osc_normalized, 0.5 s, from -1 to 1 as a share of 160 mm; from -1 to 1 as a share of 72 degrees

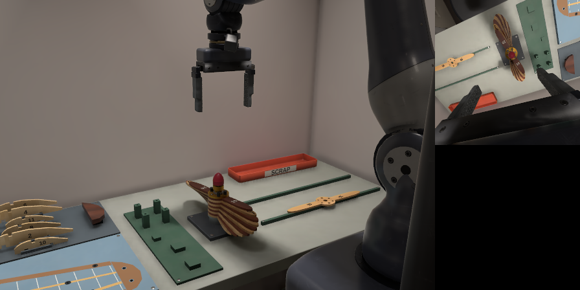R 497 81 287, 0 0 -100, 7 100 0, 110. Base. Camera -277 539 476, 83 -47 -30, -50 -87 0

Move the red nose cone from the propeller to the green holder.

[0.057, 0.074, -0.072, -0.002, 0.004, -0.021, -1.00, 0.000, 0.000, 0.000]
